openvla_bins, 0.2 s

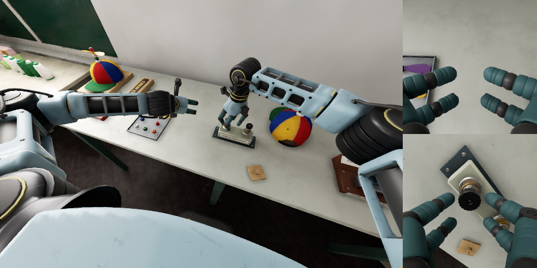R 125 -46 566, 0 58 81, 85 -42 30, 36, tips 19 -26 131, 19 26 131, -19 26 131, -19 -26 131. L -71 -131 605, 24 -19 95, 95 25 -19, 26, tips 19 21 109, 19 -21 109, -19 -21 109, -19 21 109. Base. Head 17 54. Camera 542, 0 -58 -81

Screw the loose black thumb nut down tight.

131 123 131 128 75 54 82 128 128 128 128 128 128 128 128 128 128 128 128 128 128 128 128 128 128 61 128 128 128 128 128 128 128 128 128 128 128 128 128 128 128 128 128
